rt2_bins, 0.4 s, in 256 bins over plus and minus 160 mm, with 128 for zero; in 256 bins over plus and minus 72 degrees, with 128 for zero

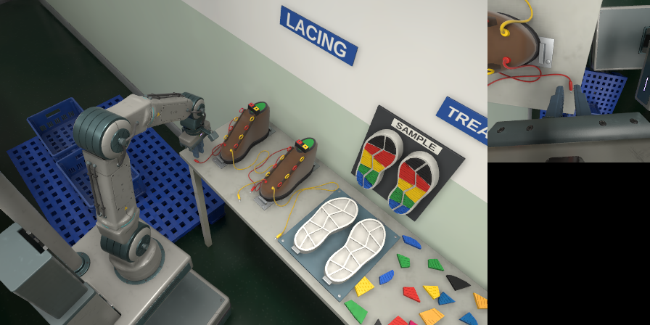R 442 58 64, 0 0 -100, -100 -5 0, 16. Camera -97 -545 1034, 49 36 -79, 59 -80 0

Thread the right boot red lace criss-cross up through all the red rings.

0 125 143 102 128 128 128 217
